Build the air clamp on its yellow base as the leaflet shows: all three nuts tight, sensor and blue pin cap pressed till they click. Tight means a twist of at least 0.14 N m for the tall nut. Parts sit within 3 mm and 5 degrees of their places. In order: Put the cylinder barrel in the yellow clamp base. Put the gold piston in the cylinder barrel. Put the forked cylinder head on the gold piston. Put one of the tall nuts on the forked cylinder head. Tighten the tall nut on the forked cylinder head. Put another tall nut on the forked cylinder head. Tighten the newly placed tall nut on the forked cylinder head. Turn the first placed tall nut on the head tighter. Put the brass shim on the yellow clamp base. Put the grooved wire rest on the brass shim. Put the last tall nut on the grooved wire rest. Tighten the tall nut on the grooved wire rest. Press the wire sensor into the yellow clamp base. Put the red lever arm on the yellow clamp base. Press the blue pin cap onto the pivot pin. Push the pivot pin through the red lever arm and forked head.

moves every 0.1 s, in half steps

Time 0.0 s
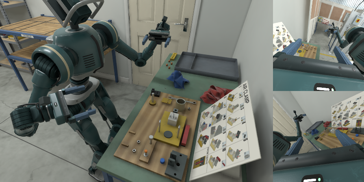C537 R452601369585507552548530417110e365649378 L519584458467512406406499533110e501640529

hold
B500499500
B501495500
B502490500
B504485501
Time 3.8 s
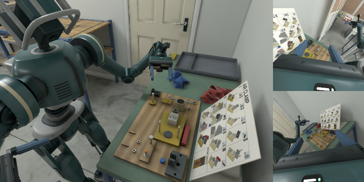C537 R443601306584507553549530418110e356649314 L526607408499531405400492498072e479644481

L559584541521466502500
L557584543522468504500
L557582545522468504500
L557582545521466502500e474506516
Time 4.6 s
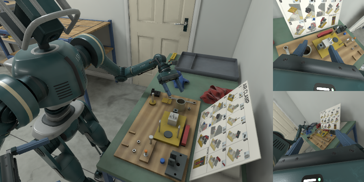C537 R443601306584507553549530418110e356649314 L550642427538558428413496451072e468647489

L547572541518470502500
L530544524513482502500
L511516509506492500500
L503502503
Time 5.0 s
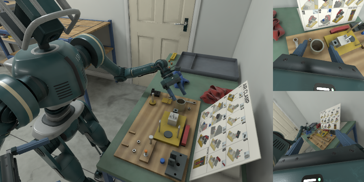C537 R443601306584507553549530418110e356649314 L557652432547565440421500439072e467647489

hold
hold
hold
hold
L503516494
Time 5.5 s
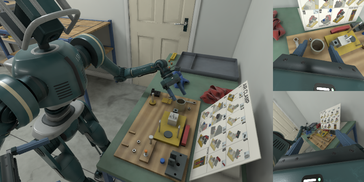C537 R443601306584507553549530418110e356649314 L557653432547564440421500438072e467647489

L508532488e498512483
L509540486e498514480
L511538488
L508530490
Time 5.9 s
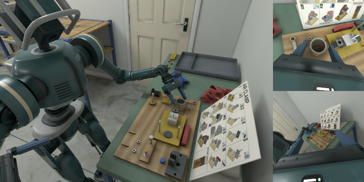C537 R443601306584507553549530418110e356649314 L559661430547565440421500438072e466649486

L505522493
L502512496
L501506499
hold
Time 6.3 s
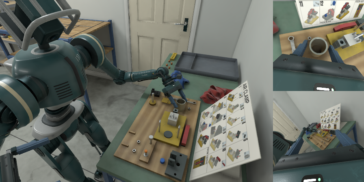C537 R443601306584507553549530418110e356649314 L559663429547564440421500438072e466650485

L500500500500500500460
L500498500500500500460
L500500500500500500460
L501500501500500500460
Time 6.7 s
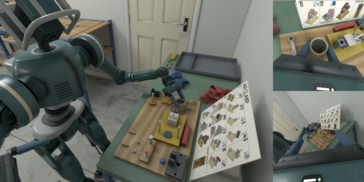C537 R443601306584507553549530418110e356649314 L559663429547564440421500439053e466650485

L500500500500500500460
L500500500500500500490
L500500500500500500490
L500500500500500500490
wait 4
L499480499
L499458496
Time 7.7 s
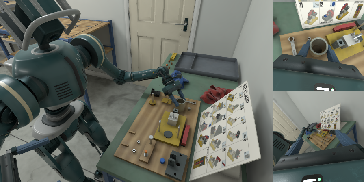C537 R443601306584507553549530418110e356649314 L559660429547565440421500438053e466650485

L496430490
L490414480e530484497
L482408465e534484490
L476416449e535488482
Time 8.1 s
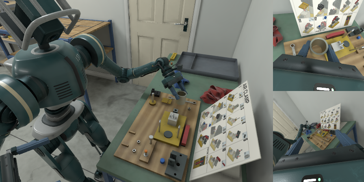C537 R443601306584507553549530418110e356649314 L557643423547565440421500438053e472646485

L465442429e528496472
L458468414e519508461
L452486406e509516454
L451494404e507516448
